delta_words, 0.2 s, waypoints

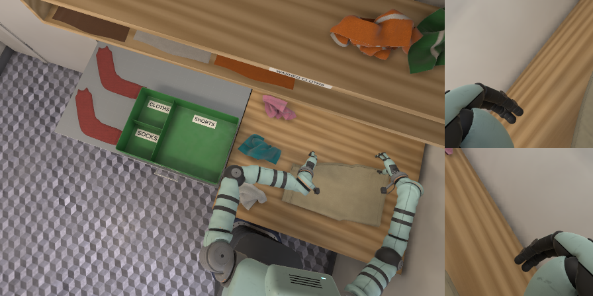R 737 1212 178, -1 97 24, -10 -24 97, 59, tips 13 3 105, 17 75 105, 3 75 105. L 405 1214 185, 11 97 21, -47 23 -85, 59, tips 13 -4 105, 18 -75 105, 3 -76 105. Base. Camera 2073, 0 98 21, 100 0 0

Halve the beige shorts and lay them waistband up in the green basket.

R left 14 up 3 near 4 tipnear 2 ccw 6 tipright 1 open 1t500500500i500500500m500500500 L right 7 up 3 near 17 tipnear 2 cw 8 tipleft 1 open 1t500500500i500500500m500500500 B500500500
